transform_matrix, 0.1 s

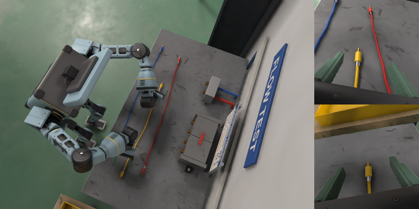R 533 -289 96, 8 -82 -57, -99 -10 0, 84. L 554 273 85, 11 82 -57, 99 -13 0, 84. Base. Camera 756 -494 1737, -10 37 -93, 93 37 5
right matrix: 0.060 -0.995 0.081 0.533 -0.566 -0.101 -0.818 -0.289 0.822 0.003 -0.569 0.096; gripper: 0.084
left matrix: 0.073 0.992 0.106 0.554 0.562 -0.129 0.817 0.273 0.824 0.000 -0.567 0.085; gripper: 0.084
base: 0.000 0.000 0.000

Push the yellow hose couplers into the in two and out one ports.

right matrix: 0.020 -1.000 0.024 0.539 -0.569 -0.031 -0.822 -0.277 0.822 0.003 -0.569 0.083
left matrix: 0.009 1.000 0.013 0.551 0.567 -0.016 0.824 0.279 0.824 0.000 -0.567 0.081
